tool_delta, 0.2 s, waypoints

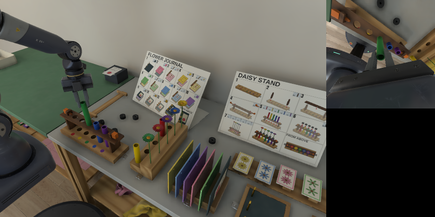R -345 513 729, 4 99 -14, 96 0 29, 23. Base. Camera 727, -1 60 80, 100 2 0

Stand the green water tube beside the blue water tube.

R501500504500500500497
